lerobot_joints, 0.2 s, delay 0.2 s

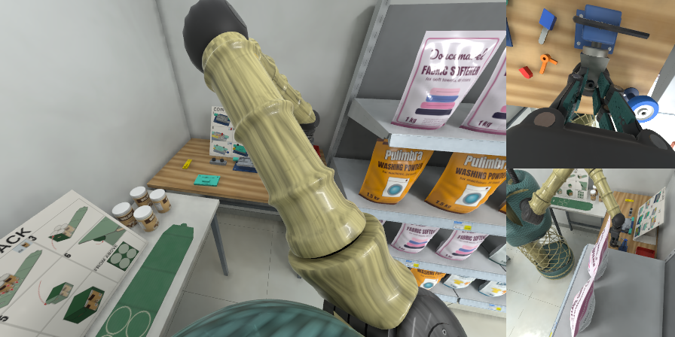R joints 128 -8 -55 111 58 -55 -33, 582 -577 102, 0 0 -100, -74 -67 0, 20. Torso joints 621. Base. Head -30 38. Camera 125 -44 602, 68 -40 -62, -51 -86 0
{"j1.pos": 128.4, "j2.pos": -7.6, "j3.pos": -55.3, "j4.pos": 111.4, "j5.pos": 57.6, "j6.pos": -54.6, "j7.pos": -32.9, "grip.pos": 18, "t1.pos": 620.7, "forward.pos": 0.0, "left.pos": 0.0, "turn_left.pos": 0.0, "pan.pos": -30.5, "tilt.pos": 38.0}

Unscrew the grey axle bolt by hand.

{"j1.pos": 121.7, "j2.pos": -11.6, "j3.pos": -62.4, "j4.pos": 111.4, "j5.pos": 65.1, "j6.pos": -62.1, "j7.pos": 14.6, "grip.pos": 18, "t1.pos": 620.6, "forward.pos": 0.0, "left.pos": 0.0, "turn_left.pos": 0.0, "pan.pos": -30.4, "tilt.pos": 38.0}
